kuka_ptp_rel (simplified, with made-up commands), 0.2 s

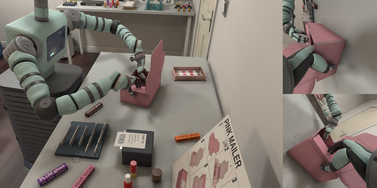R joints 55 51 -40 99 104 -53 -32, 556 -87 77, 31 28 -91, 12 94 33, 46, tips 12 10 105, 18 68 105, 3 69 105. L joints 62 56 -57 101 80 -45 -41, 582 120 27, 63 1 -77, 8 99 8, 4, tips 12 -32 103, 17 -48 104, 3 -49 103. Torso joints 183. Base. Camera 771 -1044 726, -16 81 -56, 98 20 1

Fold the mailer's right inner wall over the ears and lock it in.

R: PTP_REL {A1 -0.17, A2 -0.63, A3 -1.84, A4 0.09, A5 -4.91, A6 0.58, A7 1.27}
R: GRIP(40.1)
R: SET_thumb({thumb_x 0.8, thumb_y 4.9, thumb_z 0.0})
R: SET_index({index_x 0.0, index_y -5.8, index_z 0.0})
L: GRIP(0.4)
